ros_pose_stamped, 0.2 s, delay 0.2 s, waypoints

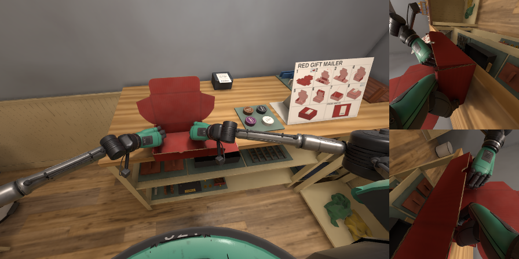R 507 -97 19, 59 -14 -79, 25 97 1, 0, tips 14 38 124, 21 51 124, 5 50 124, -12 49 120, -27 49 109. L 516 102 34, 77 2 -64, 2 100 6, 4, tips 16 -40 122, 21 -60 125, 4 -60 123, -12 -62 121, -28 -59 109. Base. Head -9 47. Camera 86 -11 546, 66 -10 -75, -15 -99 0
right_pose: {position: {x: 0.5071, y: -0.0967, z: 0.0192}, orientation: {x: 0.119, y: 0.940, z: -0.035, w: 0.319}}
right_gripper: {position: 0.0000}
right_thumb: {thumb_x: 0.0141, thumb_y: 0.0385, thumb_z: 0.1238}
right_index: {index_x: 0.0210, index_y: 0.0506, index_z: 0.1238}
right_middle: {middle_x: 0.0054, middle_y: 0.0497, middle_z: 0.1237}
right_ring: {ring_x: -0.0125, ring_y: 0.0485, ring_z: 0.1200}
right_little: {little_x: -0.0273, little_y: 0.0490, little_z: 0.1090}
left_pose: {position: {x: 0.5157, y: 0.1025, z: 0.0336}, orientation: {x: 0.021, y: 0.905, z: 0.023, w: 0.425}}
left_gripper: {position: 0.0044}
left_thumb: {thumb_x: 0.0157, thumb_y: -0.0404, thumb_z: 0.1225}
left_index: {index_x: 0.0207, index_y: -0.0597, index_z: 0.1251}
left_middle: {middle_x: 0.0043, middle_y: -0.0600, middle_z: 0.1234}
left_ring: {ring_x: -0.0118, ring_y: -0.0623, ring_z: 0.1206}
left_little: {little_x: -0.0280, little_y: -0.0592, little_z: 0.1091}
base: {forward: 0.0000, left: 0.0000, turn_left: 0.000}
head: {pan: -0.151, tilt: 0.821}

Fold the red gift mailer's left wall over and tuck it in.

right_pose: {position: {x: 0.5033, y: -0.0959, z: 0.0045}, orientation: {x: 0.115, y: 0.944, z: -0.038, w: 0.307}}
right_thumb: {thumb_x: 0.0211, thumb_y: 0.0781, thumb_z: 0.1013}
right_index: {index_x: 0.0192, index_y: 0.0327, index_z: 0.1150}
right_middle: {middle_x: 0.0051, middle_y: 0.0416, middle_z: 0.1190}
right_ring: {ring_x: -0.0121, ring_y: 0.0466, ring_z: 0.1191}
right_little: {little_x: -0.0273, little_y: 0.0493, little_z: 0.1090}
left_pose: {position: {x: 0.5252, y: 0.1012, z: 0.0230}, orientation: {x: 0.023, y: 0.886, z: 0.029, w: 0.463}}
left_gripper: {position: 0.0000}
left_thumb: {thumb_x: 0.0168, thumb_y: -0.0441, thumb_z: 0.1216}
left_index: {index_x: 0.0209, index_y: -0.0561, index_z: 0.1239}
left_middle: {middle_x: 0.0043, middle_y: -0.0609, middle_z: 0.1242}
left_ring: {ring_x: -0.0118, ring_y: -0.0628, ring_z: 0.1207}
left_little: {little_x: -0.0270, little_y: -0.0594, little_z: 0.1091}
base: {forward: 0.0003, left: -0.0004, turn_left: -0.001}
head: {pan: -0.155, tilt: 0.808}
